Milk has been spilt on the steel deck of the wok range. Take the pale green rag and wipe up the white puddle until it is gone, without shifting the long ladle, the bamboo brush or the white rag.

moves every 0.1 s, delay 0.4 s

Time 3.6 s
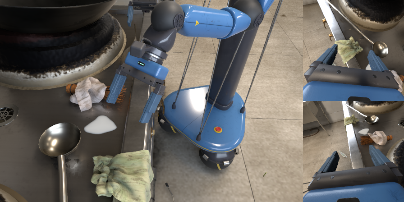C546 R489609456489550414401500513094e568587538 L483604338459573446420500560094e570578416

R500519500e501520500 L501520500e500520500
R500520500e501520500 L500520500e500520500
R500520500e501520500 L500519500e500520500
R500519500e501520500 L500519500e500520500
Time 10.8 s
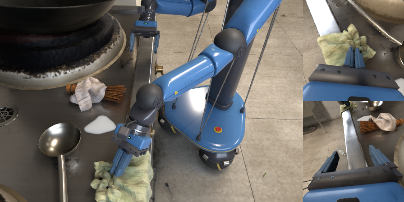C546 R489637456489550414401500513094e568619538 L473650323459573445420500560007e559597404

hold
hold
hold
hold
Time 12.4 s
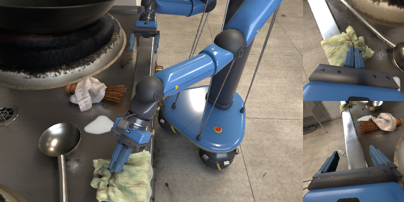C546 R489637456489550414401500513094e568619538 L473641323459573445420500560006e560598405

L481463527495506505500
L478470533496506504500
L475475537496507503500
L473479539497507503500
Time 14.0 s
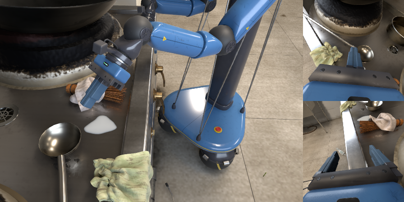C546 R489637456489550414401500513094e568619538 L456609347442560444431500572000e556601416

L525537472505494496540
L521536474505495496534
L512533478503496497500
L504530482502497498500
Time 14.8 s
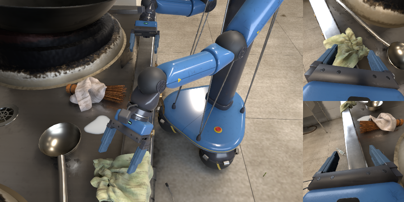C546 R489637456489550414401500513094e568619538 L474640325459573445420500560093e562600407

L497510496
L499503499
hold
hold
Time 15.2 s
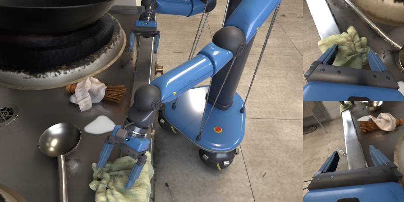C546 R489637456489550414401500513094e568619538 L472649320460573445419500559093e558594402

hold
hold
hold
L500501500500500500460
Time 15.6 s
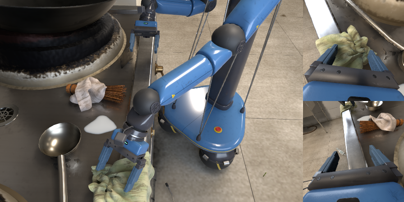C546 R489637456489550414401500513094e568619538 L472651319460573445419500559093e556592401

L500501500500500500490
L500501500500500500490
L500501500500500500490
hold
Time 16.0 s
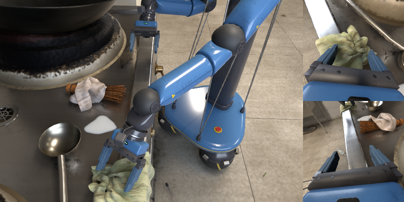C546 R489637456489550414401500513094e568619538 L472651319460573445419500559093e556592401

hold
hold
hold
L500501500501500500490
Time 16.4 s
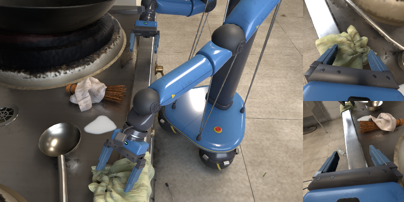C546 R489637456489550414401500513094e568619538 L472651319460573445419500559093e556592401

L500501500501500500490
L500501500500500500490
L500501500500500500490
L500501500500500500490
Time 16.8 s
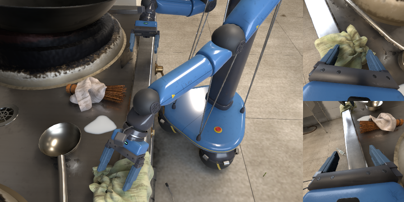C546 R489637456489550414401500513094e568619538 L472651319460573445419500559084e556592401

L500501500500500500490
L501501500500500500490
L501501500500500500490
L501501499501500500490
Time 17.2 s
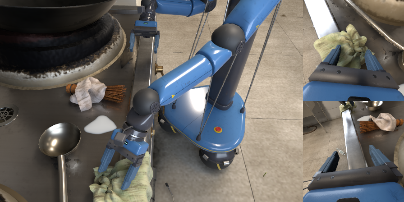C546 R489637456489550414401500513094e568619538 L471651319460573445419500559071e556592401

L501501499501500499490
L502501499500500499490
L502501500500500500490
L503501499500500500490
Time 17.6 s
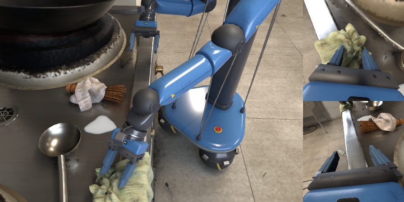C546 R489637456489550414401500513094e568619538 L471651319459573445419500559053e556592401

L503501499500500499490
L503502499500500499490
L503502499500500499490
L504502498500499499490
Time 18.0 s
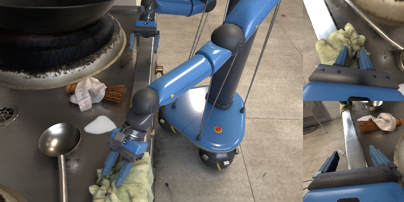C546 R489637456489550414401500513094e568619538 L471651320459573445419499559035e556592401

L505502498500499499490
L505502499500500499490
L505502499500500498492
L505503498500500498493
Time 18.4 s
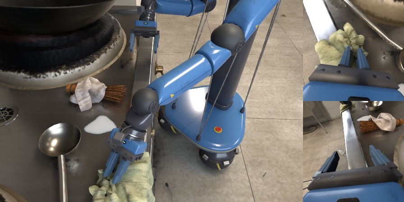C546 R489637456489550414401500513094e568619538 L470650320459573445419499559020e556591401

L505503498500500499494
L505502499500499499494
L505503499500499498494
hold
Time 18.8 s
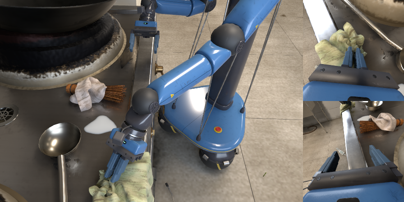C546 R489637456489550414401500513094e568619538 L470650320459572445420499559012e556591401

hold
hold
L506494499
L506485499
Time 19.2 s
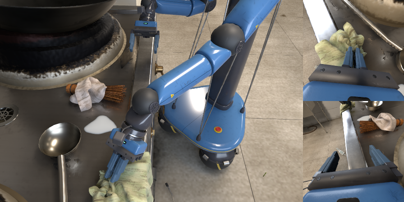C546 R489637456489550414401500513094e568619538 L470650319458572445419499559011e556591401

L504475499500500499500
L502468502499500500500
L499463506497501501500
L493459510496502502500
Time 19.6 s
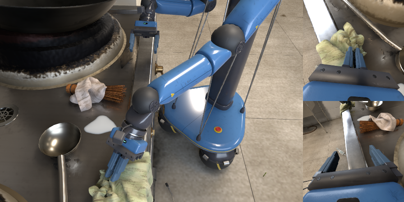C546 R489637456489550414401500513094e568619538 L471649320459573445419499559010e556592401

L489458514496503503500
L488459517495503504500
L486461521495504504500
L485464525495505504500
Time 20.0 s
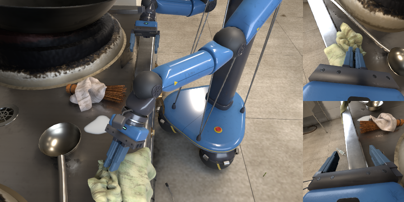C546 R489637456489550414401500513094e568619538 L471634321457571443420500560009e558595403

L482471531496506504500
L480477536496507503500
L477480540497508503500
L476483541497508503500
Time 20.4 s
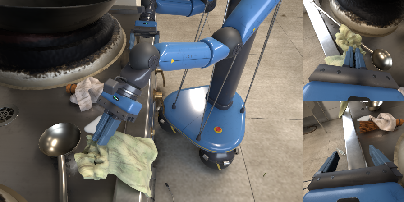C546 R489637456489550414401500513094e568619538 L465617329451564441423499564009e558598408

L476485541497508503500
L478486539498507502500
L483488532498506502500
L488491522499504502500
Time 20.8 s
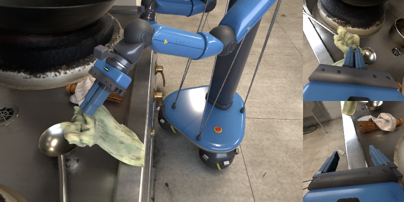C546 R489637456489550414401500513094e568619538 L455607346442559444430499572009e556600414

L494496511499503501500
L498498503
hold
hold
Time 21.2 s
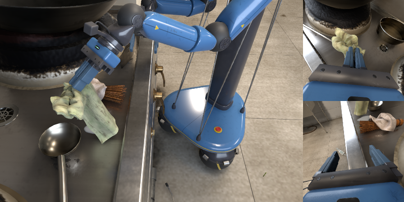C546 R489637456489550414401500513094e568619538 L446601362435555448437500578009e553600421

hold
hold
hold
hold
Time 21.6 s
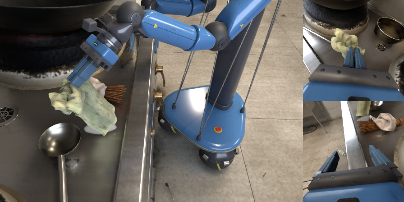C546 R489637456489550414401500513094e568619538 L446601362434554448438500579009e553600421

hold
hold
hold
hold
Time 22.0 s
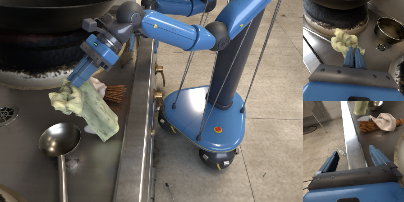C546 R489637456489550414401500513094e568619538 L446601362434554448438500579009e553600421

hold
hold
hold
hold
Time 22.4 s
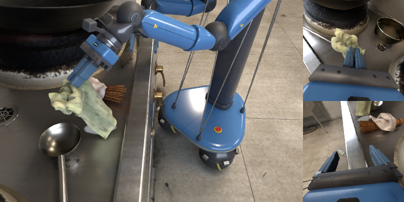C546 R489637456489550414401500513094e568619538 L446601362434554448438500579009e553600421

hold
hold
hold
hold
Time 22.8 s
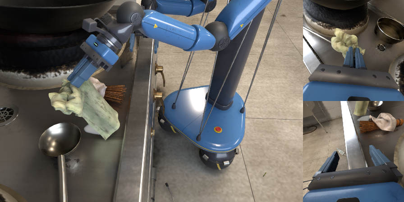C546 R489637456489550414401500513094e568619538 L446601362434554448438500579009e553600421

hold
hold
hold
hold
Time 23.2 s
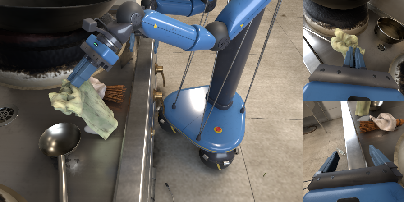C546 R489637456489550414401500513094e568619538 L446601362434554448438500579009e553600421

hold
hold
hold
hold
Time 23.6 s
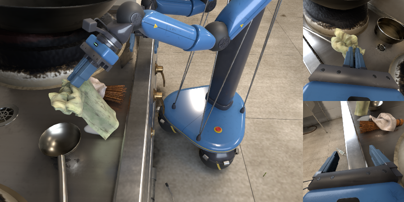C546 R489637456489550414401500513094e568619538 L446601362434554448438500579009e553600421

hold
hold
hold
hold
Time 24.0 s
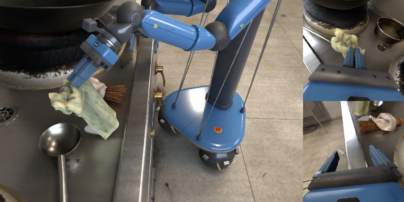C546 R489637456489550414401500513094e568619538 L446601362434554448438500579009e553600421

hold
hold
hold
hold
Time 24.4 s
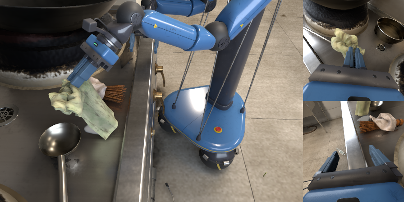C546 R489637456489550414401500513094e568619538 L446601362434554448438500579009e553600421

hold
hold
hold
hold
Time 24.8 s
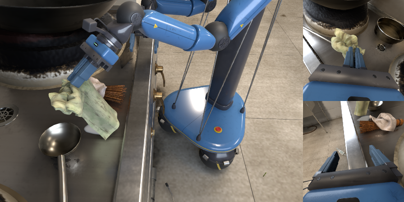C546 R489637456489550414401500513094e568619538 L446601362434554448438500579009e553600421

hold
hold
hold
hold
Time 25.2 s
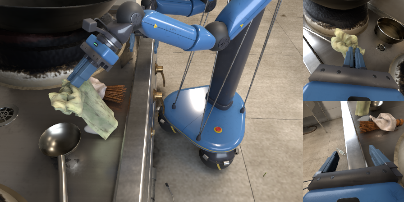C546 R489637456489550414401500513094e568619538 L446601362434554448438500579009e553600421

hold
L499511503501501500500
L497523505
L496535507502502499500
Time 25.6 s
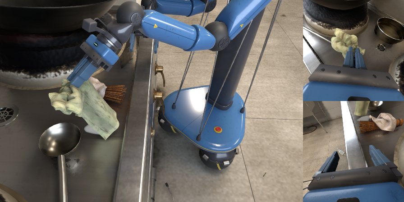C546 R489637456489550414401500513094e568619538 L446601362434554448438500579009e553600421

L495543509503502499500
L495548510503502499500
L498548510503502499500
L507545510504502498500
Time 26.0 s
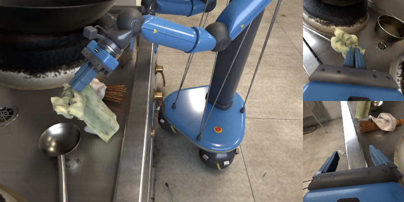C546 R489637456489550414401500513094e568619538 L445608364434555450439499579009e554601422

L518540509505502496500
L530531506506501495500
L538524504506501495500
L538522503506500495500
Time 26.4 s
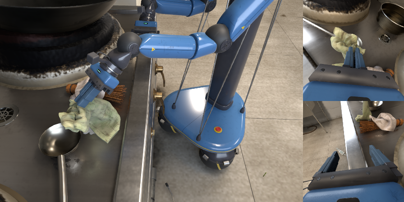C546 R489637456489550414401500513094e568619538 L443629368434559454441496581008e556603424

L533523503505500496500
L521524502503500497500
L509524502
L498516503500501500500
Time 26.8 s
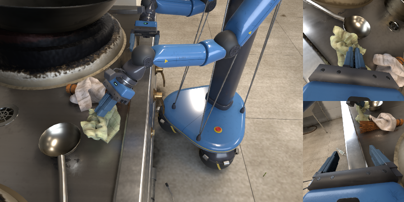C546 R489637456489550414401500513094e568619538 L457642371438567461442493581008e565610426

L492511504500502500500
L490508505
L489507505500502500500
L488507504
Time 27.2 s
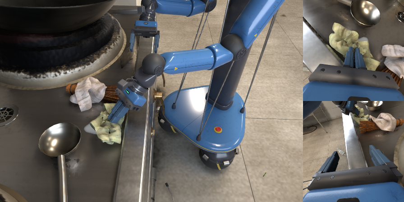C546 R489637456489550414401500513094e568619538 L464651372439570463441492580008e572614427

L488506504500502500500
L488506505
L489506505500502500500
L488506503500502501500
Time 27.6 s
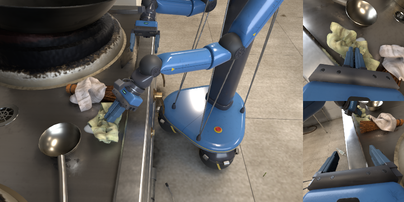C546 R489637456489550414401500513094e568619538 L460652373437569463443492582008e570613427

L488506501500501501500
L489505497499500501500
L492506494
L497506492500499500500
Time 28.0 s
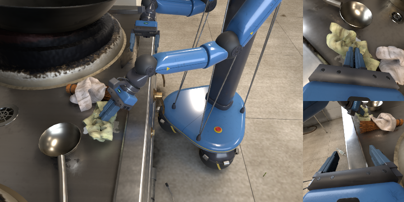C546 R489637456489550414401500513094e568619538 L456652375436568464445492583008e567612427

L501506490501499499500
L505506490501499498500
L509506492502499497500
L511507495502499496500
